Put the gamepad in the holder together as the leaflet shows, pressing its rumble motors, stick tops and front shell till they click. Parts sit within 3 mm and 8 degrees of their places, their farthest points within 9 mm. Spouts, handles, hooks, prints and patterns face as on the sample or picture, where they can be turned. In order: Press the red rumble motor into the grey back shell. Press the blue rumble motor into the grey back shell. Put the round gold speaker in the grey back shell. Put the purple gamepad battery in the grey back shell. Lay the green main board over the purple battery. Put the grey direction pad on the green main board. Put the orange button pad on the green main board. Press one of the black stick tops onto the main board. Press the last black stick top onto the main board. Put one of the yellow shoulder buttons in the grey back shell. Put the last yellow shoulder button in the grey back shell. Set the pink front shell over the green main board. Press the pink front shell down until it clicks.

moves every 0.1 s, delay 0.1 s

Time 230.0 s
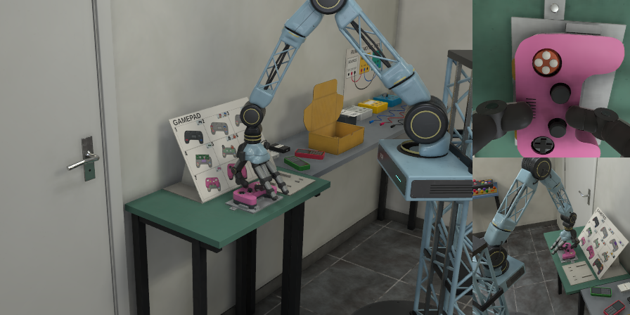C520 R509712754499600500577500437028t500471657i530623658m500522659r470620661e569544744

R501509499t500505499i500497503m500496498r500502498
R501513499i500492506r500497503
R501516499t500505500m500494499r500494505
R502516499i500492506r500493505
R503517498i500492505r500493505
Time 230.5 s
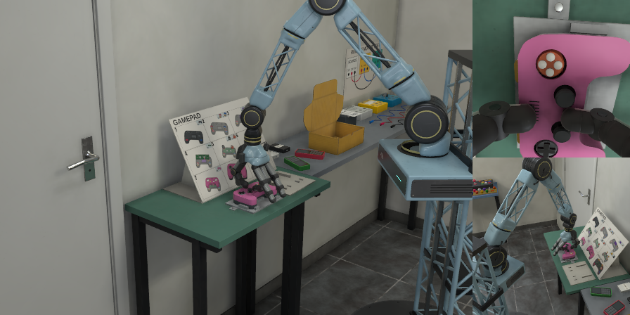C520 R509713755498600501577502437022t500474654i530616664m500519655r470615666e567544744

R503517498i500492505m500498502r500494504
Rt500502503i500492505r500494504
Ri500492505m500499503r500494504
Ri500493504r500495503
R503514498t500501504i500494503m500500504
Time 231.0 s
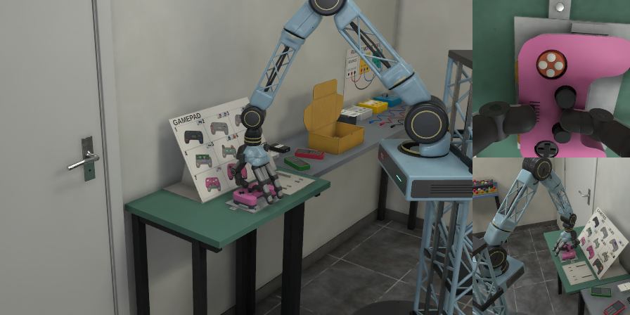C520 R509713755498600501577502437021t500474653i530604671m500518654r470606672e567545744

R503501498t500494511i500503499m500508511r500504497
R504485497t500481519i500512493m500525520r500512492
R505469496t500470519i500521486m500541521r500518487e521481492
R506458495t500469514i500518487m500536514r500516487
R511457490r500508493
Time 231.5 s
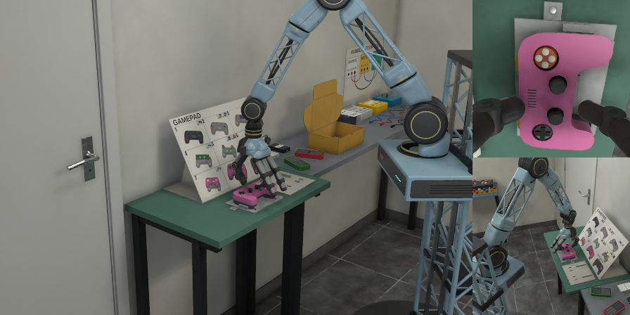C520 R511701753499600500578501437079t500450673i530620661m500552677r470620661e576537741

R516461488r500505496
R517469487r500503497
R514478488t500499499r500503497
R508488493r500505496
Rr500505496
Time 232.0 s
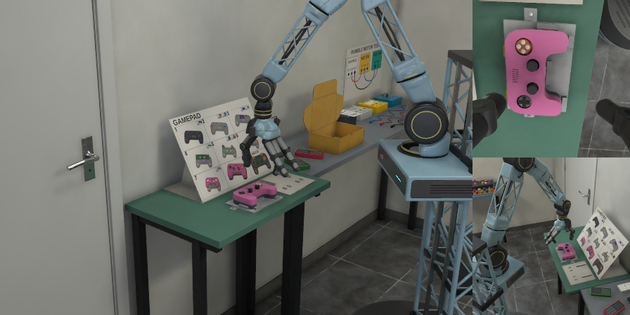C520 R518687747499600500577501437099t500438676i530624657m500560678r470619662e590528736

hold
hold
hold
hold
hold
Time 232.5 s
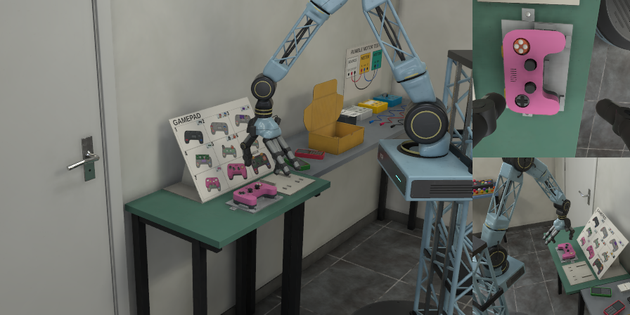C520 R518686747499600500577500437099t500438676i530624657m500560678r470624657e591527736

hold
hold
hold
hold
hold
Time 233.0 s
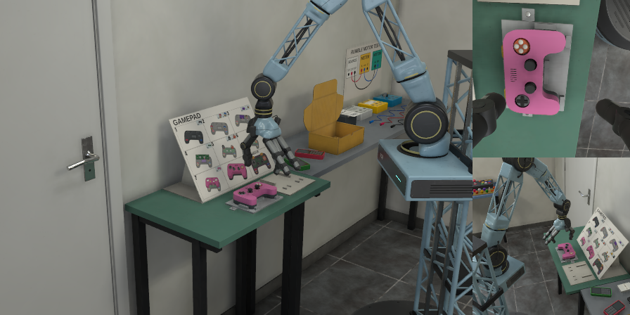C520 R518686747499600500577500437099t500438676i530624657m500560678r470625657e591527736

done
